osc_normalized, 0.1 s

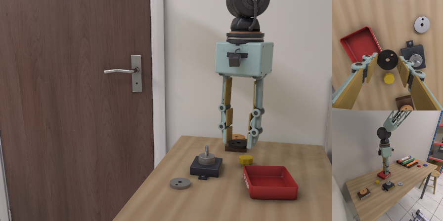R 885 327 123, -2 0 -100, -93 35 2, 54. Camera 938 -532 391, -27 93 -23, 96 28 -1

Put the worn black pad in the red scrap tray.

[0.091, -0.038, -0.026, -0.003, 0.009, -0.226, 0.43]
